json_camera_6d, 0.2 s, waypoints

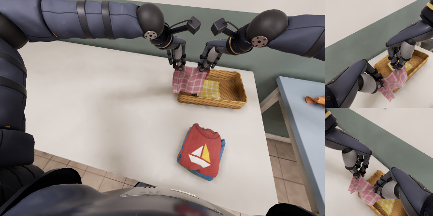R 152 -155 497, -28 56 78, -12 -82 55, 0, tips 18 43 125, 22 56 127, 5 50 127, -13 47 122, -28 49 109. L 73 -164 504, 26 62 74, -39 77 -51, 0, tips 16 -37 125, 22 -51 126, 4 -51 126, -12 -43 120, -27 -49 109. Base. Head 8 56. Camera 554, 0 -56 -83
{"right": {"position": [0.152, -0.155, 0.497], "rotation": [-0.954, -0.059, -0.295, -0.120, -0.824, 0.553], "gripper": 0.000, "thumb": [0.018, 0.043, 0.125], "index": [0.022, 0.056, 0.127], "middle": [0.005, 0.050, 0.127], "ring": [-0.013, 0.047, 0.122], "little": [-0.028, 0.049, 0.109]}, "left": {"position": [0.073, -0.164, 0.504], "rotation": [0.884, 0.156, -0.441, -0.390, 0.766, -0.511], "gripper": 0.000, "thumb": [0.016, -0.037, 0.125], "index": [0.022, -0.051, 0.126], "middle": [0.004, -0.051, 0.126], "ring": [-0.012, -0.043, 0.120], "little": [-0.027, -0.049, 0.109]}, "base": [0.000, 0.000, 0.000], "head": [0.141, 0.976]}

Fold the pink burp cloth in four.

{"right": {"position": [0.153, -0.155, 0.498], "rotation": [-0.954, -0.057, -0.294, -0.121, -0.824, 0.553], "gripper": 0.000, "thumb": [0.020, 0.077, 0.107], "index": [0.019, 0.032, 0.117], "middle": [0.005, 0.037, 0.120], "ring": [-0.013, 0.047, 0.122], "little": [-0.028, 0.049, 0.109]}, "left": {"position": [0.073, -0.164, 0.504], "rotation": [0.884, 0.157, -0.440, -0.391, 0.766, -0.511], "gripper": 0.000, "thumb": [0.020, -0.074, 0.107], "index": [0.019, -0.030, 0.116], "middle": [0.005, -0.041, 0.121], "ring": [-0.012, -0.043, 0.119], "little": [-0.027, -0.048, 0.109]}, "base": [0.000, 0.000, -0.001], "head": [0.141, 0.976]}
